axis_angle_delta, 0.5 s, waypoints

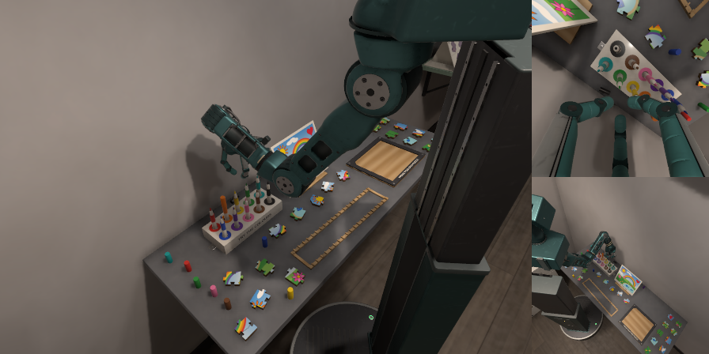R 424 -273 192, 1 -1 -100, 46 89 0, 25, tips 0 -21 152, 18 10 153, -18 11 153. Base. Camera 204 564 873, 12 -76 -64, -99 -11 -7

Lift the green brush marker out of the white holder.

position: -1.2 -0.3 -5.8; rotation: 0.52 0.75 -0.41 1.2; gripper: 2.5; thumb: 0.0 0.0 0.0; index: 0.0 0.0 0.0; middle: 0.0 0.0 0.0
base: 0.0 0.0 0.0
